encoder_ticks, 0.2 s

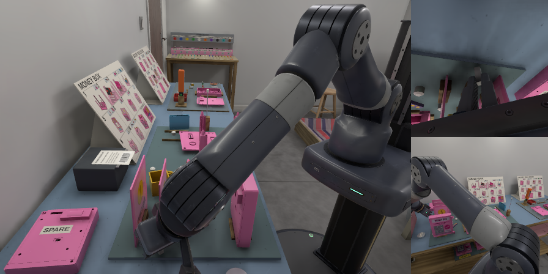R joints -8 69 50 -33 67 -72, 673 -27 41, 4 -50 -86, 100 8 0, 9. Torso joints 506. Base. Camera 797 305 443, -49 -75 -44, -84 53 4
1958,2830,2613,1674,2815,1229,9,506,0,0,2048

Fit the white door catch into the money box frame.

1959,2799,2615,1680,2839,1212,5,506,0,0,2048
